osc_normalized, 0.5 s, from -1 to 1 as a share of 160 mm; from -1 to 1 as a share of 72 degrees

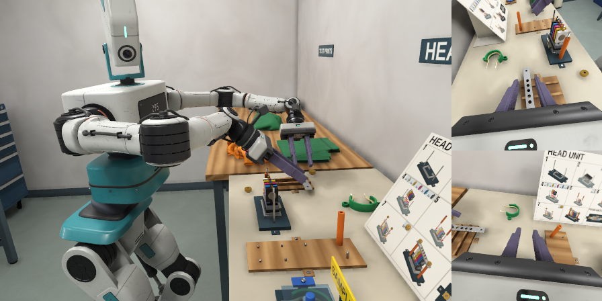R 581 -60 146, 77 9 -63, 12 -99 0, 32. L 602 210 82, 13 -72 -68, -98 -18 0, 44. Base. Camera 544 -896 489, -19 93 -30, 98 18 -6

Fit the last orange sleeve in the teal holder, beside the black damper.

[0.435, -0.522, -0.048, 0.002, 0.005, -0.147, 0.50, 0.000, 0.000, 0.000, 0.000, 0.000, 0.000, 0.32, 0.000, 0.000, 0.000]
